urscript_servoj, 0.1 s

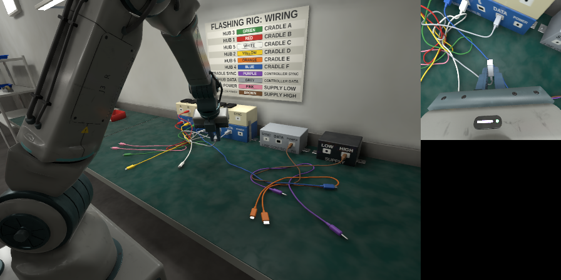R joints 43 29 55 118 -33 23 1, 572 55 75, 38 21 -90, 50 -87 1, 13. Torso joints 460. Base. Camera 22 -413 382, 68 61 -40, 64 -77 -9
servoj([0.7554, 0.5112, 0.9568, 2.0586, -0.5793, 0.3974, 0.0191])
rq_move(225)
set_torso([0.460])
set_base([0.000, 0.000, 0.0000])

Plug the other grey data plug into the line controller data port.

servoj([0.7838, 0.4715, 0.8558, 2.0540, -0.5523, 0.3727, 0.1008])
rq_move(255)
set_base([0.000, 0.000, -0.0004])
